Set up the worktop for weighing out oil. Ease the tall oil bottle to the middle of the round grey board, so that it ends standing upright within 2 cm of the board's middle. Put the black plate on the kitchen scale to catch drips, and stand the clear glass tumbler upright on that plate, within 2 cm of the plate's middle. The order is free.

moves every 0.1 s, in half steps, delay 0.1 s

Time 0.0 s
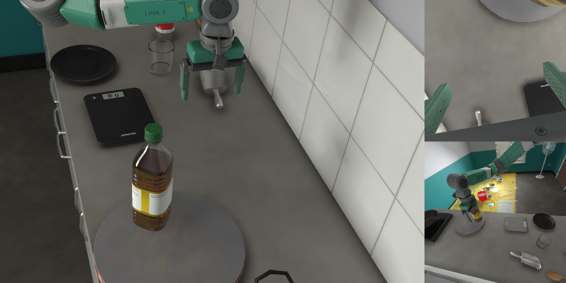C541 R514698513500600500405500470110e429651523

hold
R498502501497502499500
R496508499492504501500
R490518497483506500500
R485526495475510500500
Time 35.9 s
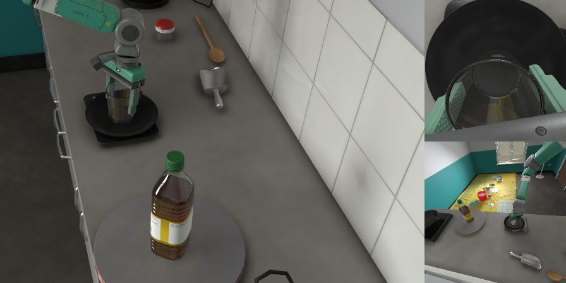C541 R457755569490599488426500567079e386657574

R501500502500500500530
hold
hold
hold
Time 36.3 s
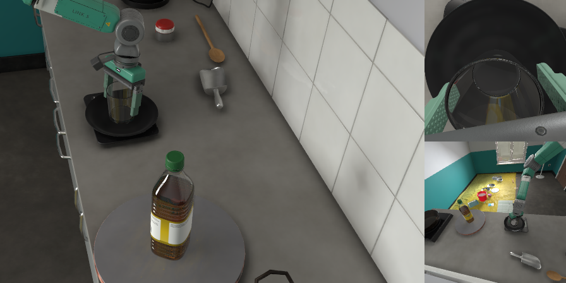C541 R457755569490599488426500567109e386657574

R500498500
R503484501e497490491
R503462503e493484487
R508430506e486476484
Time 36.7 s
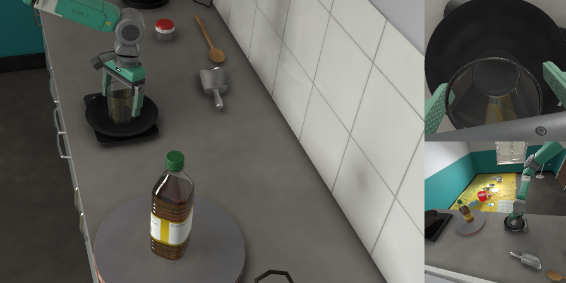C541 R457753569490599488426500567109e386656573

R510406509e483472483
R513390512e484468478
R511392513e488470479
R508412510
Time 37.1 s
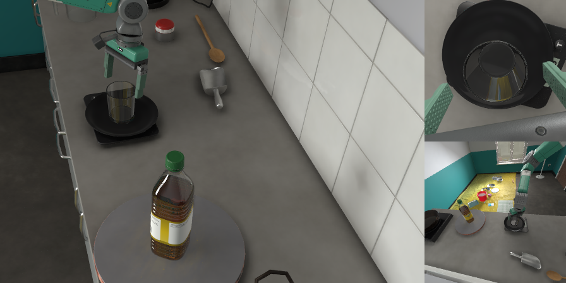C541 R459735571490599488426500567109e383650569

R505442507
R503470503
hold
hold
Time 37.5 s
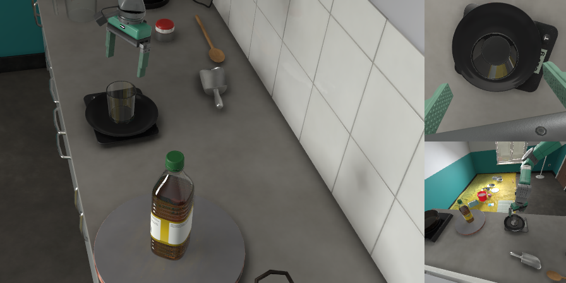C541 R460724572490599488426500567109e382648568

hold
hold
hold
hold
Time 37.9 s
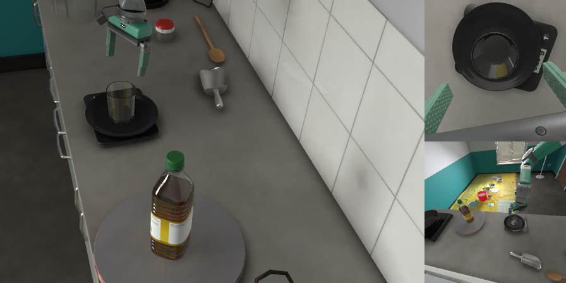C541 R460724572490599488426500567109e382648568

hold
hold
hold
hold
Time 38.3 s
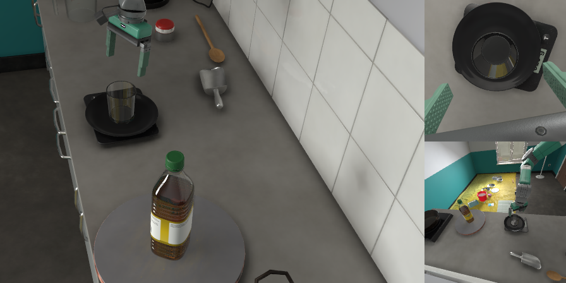C541 R460724572490599488426500567109e382648568

done
